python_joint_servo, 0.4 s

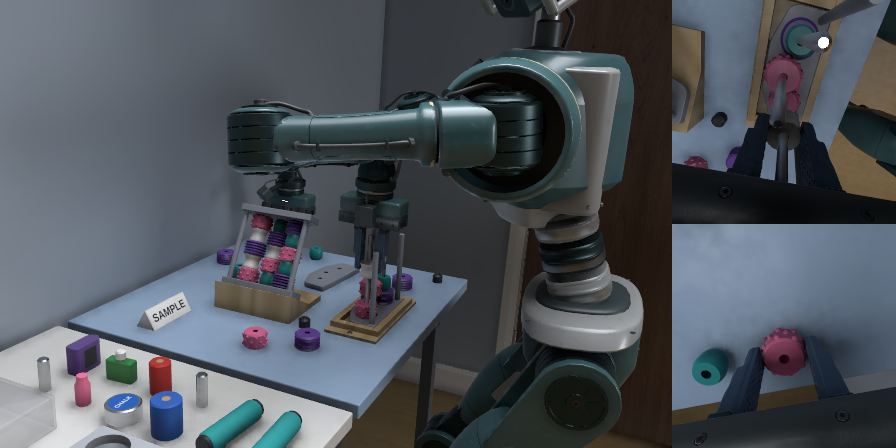R joints 79 33 -102 58 -88 69 -61, 576 -281 25, 0 1 -100, 100 -8 0, 40. L joints 85 18 -100 124 -101 83 13, 282 17 117, 2 0 -100, -100 8 -1, 28. Torso joints 381. Base. Camera -58 1092 510, 34 -90 -28, -93 -36 4
right.servo_j([1.374, 0.583, -1.787, 1.009, -1.532, 1.206, -1.057])
right.gripper.move(0.040)
left.servo_j([1.484, 0.312, -1.752, 2.170, -1.771, 1.456, 0.228])
left.gripper.move(0.028)
torso.move(0.381)
base.move(0.000, 0.000, 0.000)

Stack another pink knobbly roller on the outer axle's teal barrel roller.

right.servo_j([1.374, 0.582, -1.787, 1.008, -1.531, 1.205, -1.058])
right.gripper.move(0.027)
left.servo_j([1.454, 0.314, -1.779, 2.155, -1.811, 1.431, 0.219])
left.gripper.move(0.039)
